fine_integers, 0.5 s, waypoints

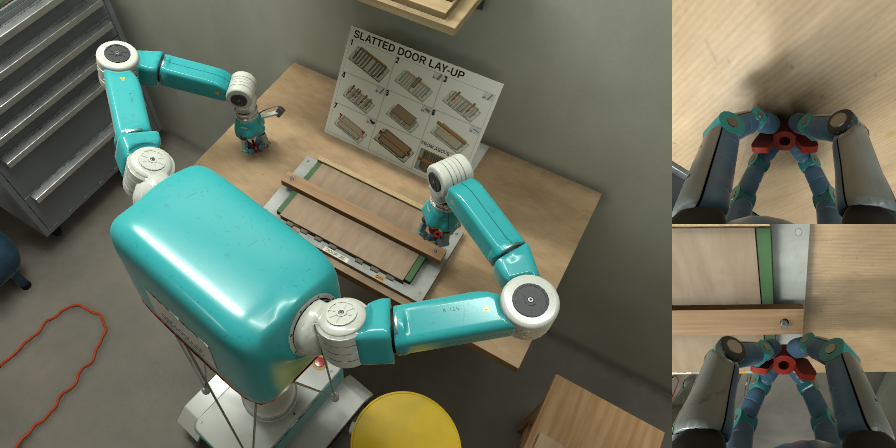R 409 -244 924, -1 -1 -100, -60 -80 2, 12, tips 0 -13 121, 13 0 122, 0 13 121, -13 0 122. L 388 345 810, 0 0 -100, 27 -96 0, 15, tips 0 15 121, 14 0 120, 0 -14 120, -14 0 120. Base. Camera -226 -539 2005, 40 38 -84, 66 -75 -3
40919,-24400,92411,29647,-9894,-62,1238,0,-1274,12147,1259,0,12151,0,1304,12138,-1300,0,12158,38760,34483,81001,-31107,-4240,-73,1518,0,1502,12069,1411,0,12025,0,-1356,12026,-1421,0,12005,0,0,0

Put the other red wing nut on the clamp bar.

40908,-24398,92449,29647,-9895,-55,0,100,524,11028,-1234,-200,10450,400,-883,10657,900,-300,10758,38603,33937,84722,-31106,-4461,-120,0,0,-99,11167,-896,0,10649,0,746,10759,836,0,10629,9,1,0
